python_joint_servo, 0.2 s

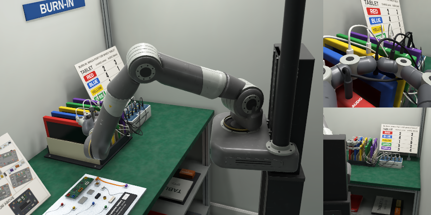R joints -29 57 -18 101 120 -92 93, 682 -126 229, 37 -93 5, -93 -37 2, 0, tips 0 -13 158, 30 95 177, 0 10 161, -30 95 176. Torso joints 784. Base. Camera 108 1139 854, 19 -89 -41, -98 -19 -6
arm.servo_j([-0.501, 1.000, -0.318, 1.755, 2.091, -1.614, 1.625])
arm.gripper.move(0.000)
arm.move_thumb(0.000, -0.013, 0.158)
arm.move_index(0.030, 0.095, 0.177)
arm.move_middle(0.000, 0.010, 0.161)
arm.move_ring(-0.030, 0.095, 0.176)
torso.move(0.784)
base.move(0.000, 0.000, 0.000)

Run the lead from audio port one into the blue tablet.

arm.servo_j([-0.500, 1.019, -0.315, 1.747, 2.093, -1.609, 1.629])
arm.move_thumb(0.000, 0.004, 0.146)
arm.move_middle(0.000, -0.017, 0.141)
arm.move_ring(-0.030, 0.094, 0.177)
